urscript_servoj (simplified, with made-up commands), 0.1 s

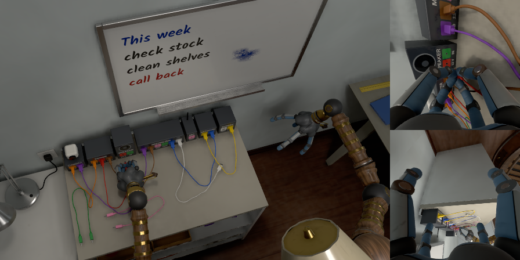R joints 60 57 -68 77 81 -91 -115, 744 -404 94, 9 49 -86, -59 73 35, 195, tips 0 -110 179, 109 0 179, 0 109 179, -109 0 179. L joints 72 26 -73 103 13 -55 60, 819 399 56, 82 6 -56, -34 -74 -58, 4, tips 0 16 177, 7 3 173, -1 -8 173, -15 -6 177. Torso joints 297. Base. Camera 67 357 1755, 44 -17 -88, -29 -96 4
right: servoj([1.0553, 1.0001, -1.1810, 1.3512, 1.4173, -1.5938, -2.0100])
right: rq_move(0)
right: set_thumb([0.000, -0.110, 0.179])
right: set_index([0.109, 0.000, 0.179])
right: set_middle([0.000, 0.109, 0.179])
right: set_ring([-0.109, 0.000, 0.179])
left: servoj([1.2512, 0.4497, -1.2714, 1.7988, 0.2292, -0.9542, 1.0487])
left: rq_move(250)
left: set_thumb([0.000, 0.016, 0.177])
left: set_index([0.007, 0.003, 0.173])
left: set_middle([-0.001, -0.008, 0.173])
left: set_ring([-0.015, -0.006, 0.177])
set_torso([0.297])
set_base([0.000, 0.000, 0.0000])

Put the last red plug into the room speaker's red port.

left: servoj([1.2518, 0.4489, -1.2704, 1.7998, 0.2295, -0.9572, 1.0494])
left: rq_move(255)
left: set_thumb([0.000, 0.004, 0.170])
left: set_index([-0.004, 0.000, 0.166])
left: set_middle([0.000, 0.003, 0.166])
left: set_ring([0.006, 0.002, 0.164])
set_base([0.000, 0.000, -0.0001])
